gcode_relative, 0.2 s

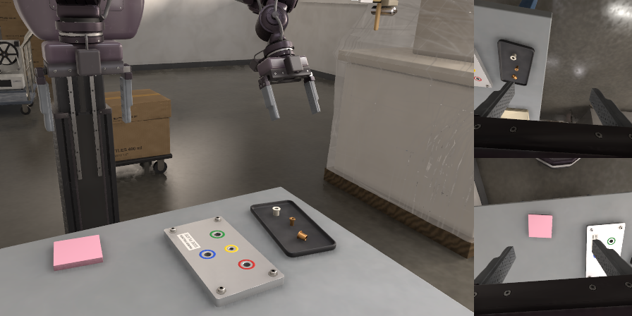R 505 -86 230, 0 0 -100, 0 100 0, 110. L 466 363 187, 50 3 -86, -6 100 0, 108. Camera 1202 -210 421, -81 47 -35, 49 87 3

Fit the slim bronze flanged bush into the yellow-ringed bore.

T1 G91 G1 X0.6 Y0.2 Z-0.2
T2 G91 G1 X13.3 Y-6.5 Z-11.2 A-0.2 B1.2 C0.2 S67.6
